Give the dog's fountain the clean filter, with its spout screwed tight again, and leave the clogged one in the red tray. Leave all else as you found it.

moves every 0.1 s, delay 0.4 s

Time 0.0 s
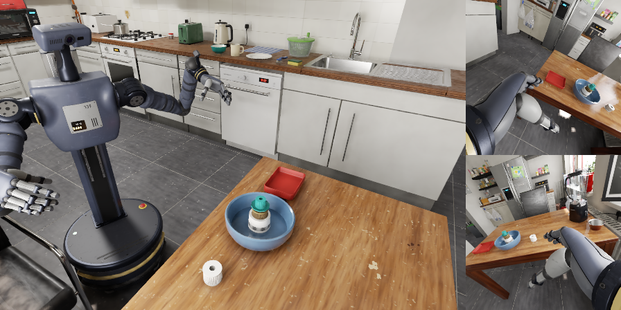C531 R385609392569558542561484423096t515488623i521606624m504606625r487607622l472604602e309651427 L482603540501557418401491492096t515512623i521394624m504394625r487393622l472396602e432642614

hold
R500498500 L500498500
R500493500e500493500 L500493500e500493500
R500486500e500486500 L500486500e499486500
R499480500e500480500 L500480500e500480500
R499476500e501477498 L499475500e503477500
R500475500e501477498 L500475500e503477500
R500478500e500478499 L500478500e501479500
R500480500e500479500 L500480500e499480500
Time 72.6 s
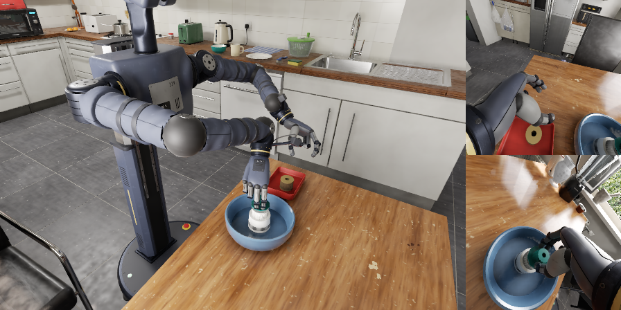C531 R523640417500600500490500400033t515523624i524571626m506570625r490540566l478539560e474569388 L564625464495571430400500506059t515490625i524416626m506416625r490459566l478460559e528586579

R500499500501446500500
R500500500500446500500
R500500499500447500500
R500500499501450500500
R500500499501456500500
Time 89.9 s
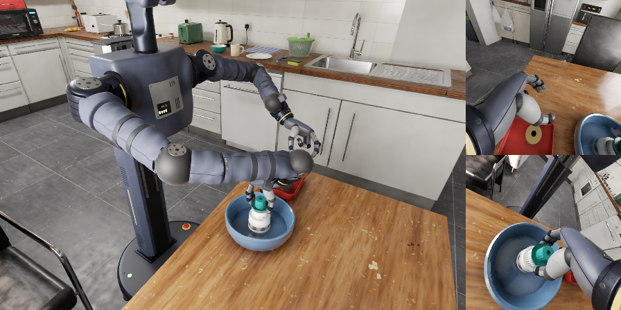C531 R523645417500600499438501578047t515516624i524578625m506578625r490542556l478541552e468585384 L564625464495571430400499506059t515490625i524416626m506416625r490459566l478460559e528586579

R502498501501527499500
R502498501501521499500
R502498501501516499500t509532492
R503498501500510499500
Rt513532492m499484495
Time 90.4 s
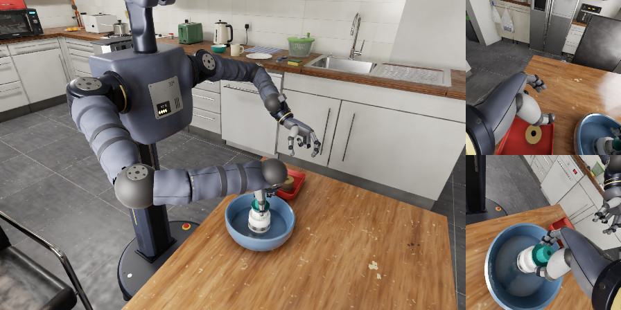C531 R522645417499600499509501600047t511516624i525577625m507578626r490543556l478542551e451588369 L563625464495571430400500506059t515490625i524416626m506416625r490459566l478460559e528586579

hold
Rt514531492m499485495
R500500500500500500500
hold
hold
Rt513530492i496487498
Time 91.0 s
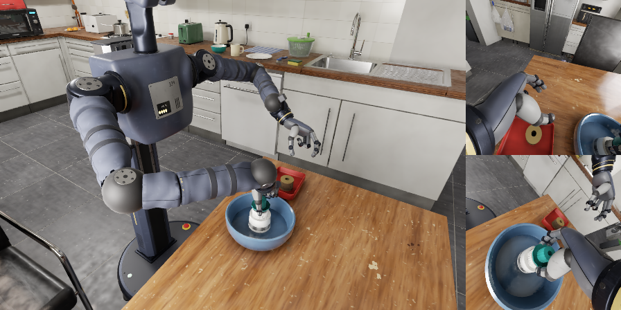C531 R522645417500600500527500596045t509517624i525576625m507577626r490543556l478542551e446588365 L564625464495571430400500506059t515490625i524416626m506416625r490459566l478460559e528586579

Rt511526494i497489498m499488496
R501498500500500500500t504511499i499495500m499495499
R502496500500497500500t499499500i501500500m500501500
R502496500500496500500t499498500i501502500m500502500
R502497500500496499500t499498500i500503500m500503500
R501497499500497499500t499497500i500504500m500504500
R500498499500498500500t500491500i499510500m500509500r500498504l501498502
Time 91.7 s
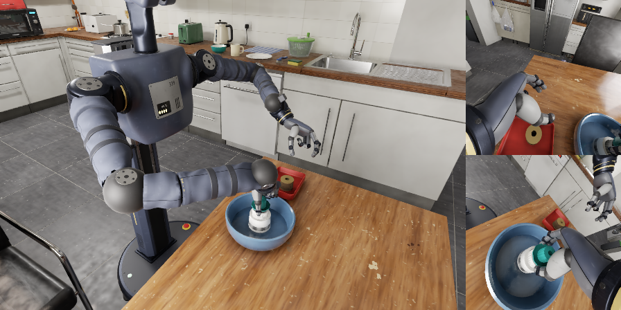C531 R522645417500600500525500597045t513517624i524576625m507577625r490543556l478542551e447589366 L564625464495571430400500506059t515490625i524416626m506416625r490459566l478460559e528586579

R499489500t502483499i499517499m500518499r500499503l500499502
R499476500500499500500t502488500i498513500m499513500r500498507l500499504
R495464496498499497500t502495500i499505500m499505500r500500504l500499503
R489460492497498494500r500500504l501498505
R482466487495497490500m500498500r500500502l501499504
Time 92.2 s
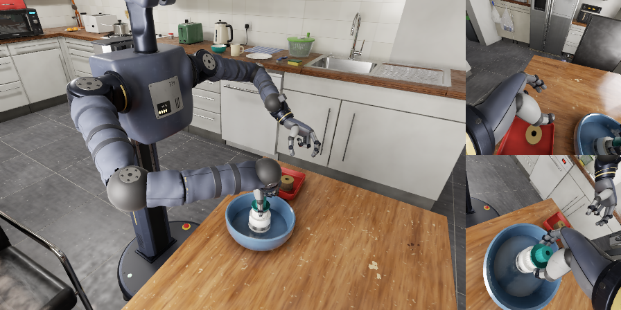C531 R523644417500600500518500598059t512510624i525583625m507584626r490543557l478542551e448588366 L564625464495571430400500506059t515490625i524416626m506416625r490459566l478460559e528586579

R477477484494496487500r500500502l501499503
R475484482493496485500
R474487482493496485500r500499501l500500501
R474487482493496485500r500499501
R475487482493495485500
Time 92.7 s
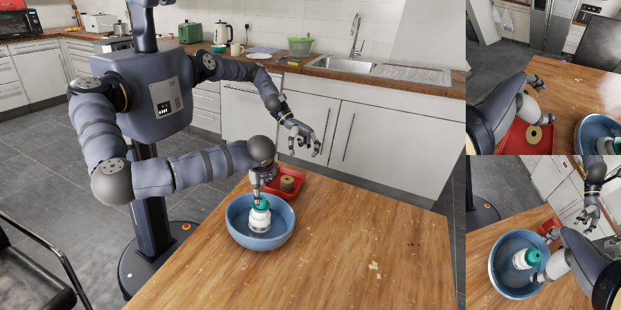C531 R519627414509599496515503599081t515499624i524595625m506595626r490541564l479539558e442580361 L564625464495571430400500506059t515490625i524416626m506416625r490459566l478460559e528586579

R477487483493496486500
R478489484494496487500r500500501
R482491486495497490500
R486493490496498493500
R493496494498499496500
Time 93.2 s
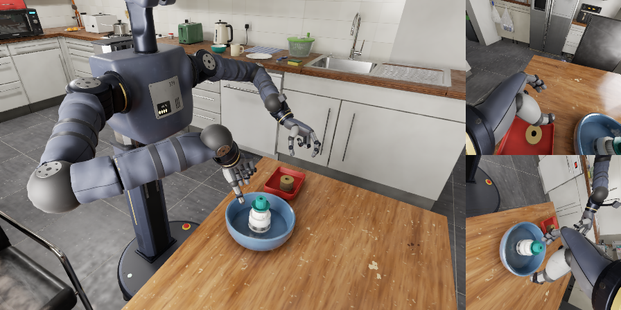C531 R507619404538591485510512599081t515499624i524595625m506595625r490540565l479539559e419576352 L564625464495571430400500506059t515490625i524416626m506416625r490459566l478460559e528586579

hold
R500500500
R500500500500500500500
hold
hold
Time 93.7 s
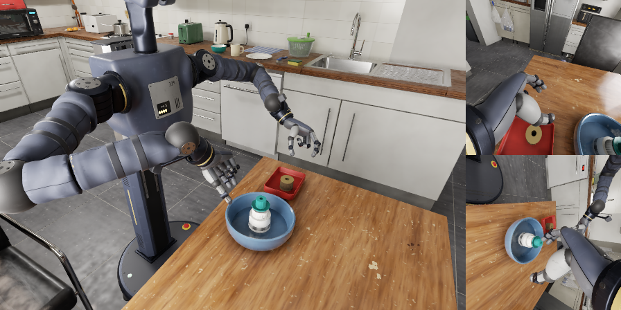C531 R499614397553582480508519598081t515499624i524595625m506595625r490540566l479539560e403575351 L563625464495571430400500506059t515490625i524416626m506416625r490459566l478460559e528586579

hold
hold
hold
hold
hold
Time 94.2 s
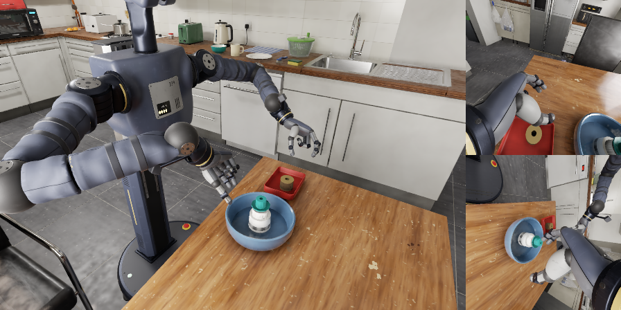C531 R499614397554582480508519598081t515499624i524595625m506595625r490540566l479539560e403575351 L564625464495571430400500506059t515490625i524416626m506416625r490459566l478460559e528586579

hold
hold
hold
hold
hold
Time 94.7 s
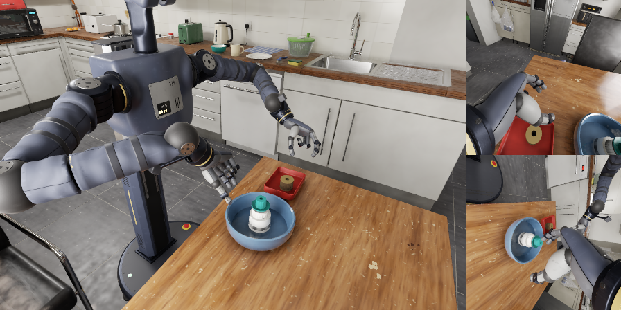C531 R499614397554582480508519598081t515499624i524595625m506595625r490540566l479539560e403575351 L564625464495571430400500506059t515490625i524416626m506416625r490459566l478460559e528586579

done
